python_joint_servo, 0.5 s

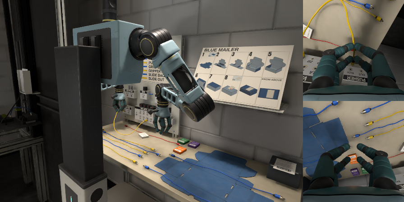R joints 19 35 -60 121 34 -97 -7, 302 -103 156, 0 0 -100, 30 96 0, 15, tips 19 -16 131, 19 15 131, -19 16 131, -19 -15 131. L joints 3 31 3 96 31 -100 -75, 415 390 155, 0 0 -100, -25 97 0, 0, tips 18 9 130, 19 -6 129, -19 -8 129, -19 8 130. Torso joints 934. Base. Camera -462 -684 520, 74 64 -21, 66 -75 2
right.servo_j([0.327, 0.616, -1.046, 2.110, 0.589, -1.696, -0.127])
right.gripper.move(0.015)
right.move_thumb(0.019, -0.016, 0.131)
right.move_index(0.019, 0.015, 0.131)
right.move_middle(-0.019, 0.016, 0.131)
right.move_ring(-0.019, -0.015, 0.131)
left.servo_j([0.048, 0.538, 0.051, 1.681, 0.537, -1.737, -1.304])
left.gripper.move(0.000)
left.move_thumb(0.018, 0.009, 0.130)
left.move_index(0.019, -0.006, 0.129)
left.move_middle(-0.019, -0.008, 0.129)
left.move_ring(-0.019, 0.008, 0.130)
torso.move(0.934)
base.move(0.000, 0.000, 0.000)

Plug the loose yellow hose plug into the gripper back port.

right.move_thumb(0.019, -0.015, 0.132)
right.move_ring(-0.019, -0.016, 0.131)
left.servo_j([0.047, 0.539, 0.052, 1.685, 0.538, -1.741, -1.303])
left.move_thumb(0.018, -0.005, 0.123)
left.move_index(0.019, 0.012, 0.118)
left.move_middle(-0.019, 0.012, 0.119)
left.move_ring(-0.019, -0.012, 0.119)
